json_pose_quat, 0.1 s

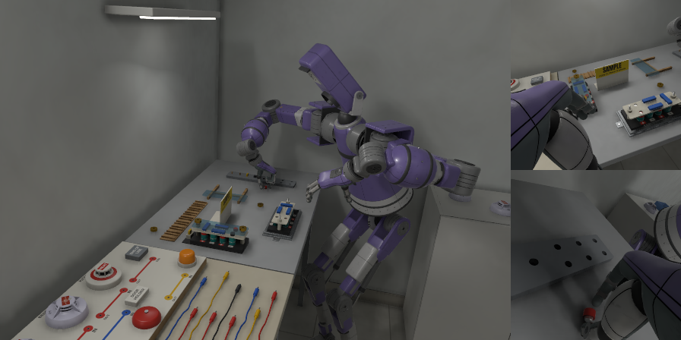R 253 -327 836, -1 -1 -100, -98 21 1, 13, tips 15 27 125, 15 66 125, 6 43 74, -10 40 66. L 361 297 1062, -27 -32 -91, -76 65 0, 96, tips 15 12 123, 21 -106 124, 4 -106 125, -13 -107 122. Base. Camera 1111 1274 1582, -42 -84 -35, -90 43 5
{"right": {"position": [0.253, -0.327, 0.836], "rotation": [0.005, 0.629, -0.777, 0.000], "gripper": 0.013, "thumb": [0.015, 0.027, 0.125], "index": [0.015, 0.066, 0.125], "middle": [0.006, 0.043, 0.074], "ring": [-0.010, 0.040, 0.066]}, "left": {"position": [0.361, 0.297, 1.062], "rotation": [0.196, 0.411, -0.886, 0.092], "gripper": 0.096, "thumb": [0.015, 0.012, 0.123], "index": [0.021, -0.106, 0.124], "middle": [0.004, -0.106, 0.125], "ring": [-0.013, -0.107, 0.122]}, "base": [0.000, 0.000, 0.000]}

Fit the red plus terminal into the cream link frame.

{"right": {"position": [0.253, -0.327, 0.840]}}
